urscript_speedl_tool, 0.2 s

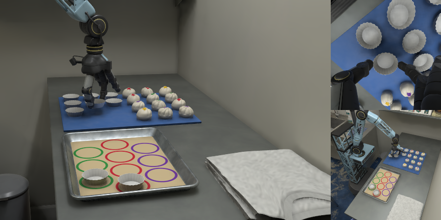R -246 455 1564, 2 100 3, 34 -4 94, 64, tips 0 -45 176, 30 122 160, 0 42 178, -30 120 161. Base. Camera 523, 1 30 95, 100 -3 0

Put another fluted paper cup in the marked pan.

speedl(in_tool([0.000, 0.002, -0.085, 0.00, 0.00, 0.00]), a=5)
rq_move(154)
set_thumb([0.000, 0.007, 0.000])
set_index([0.000, 0.000, 0.000])
set_middle([0.000, 0.000, 0.000])
set_ring([0.000, 0.000, 0.000])
set_base([0.000, 0.000, 0.00])
